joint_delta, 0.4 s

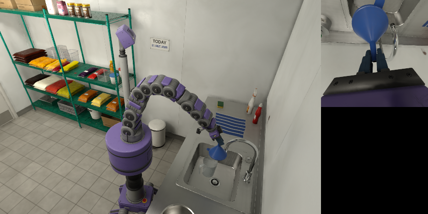R joints 9 8 4 25 8 8 -25, 638 -87 560, 56 4 -83, -7 100 0, 16. Torso joints 279. Base. Camera 411 -999 1425, -14 81 -57, 99 17 0

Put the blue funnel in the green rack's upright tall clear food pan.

R465457494541505492510494 B500500500
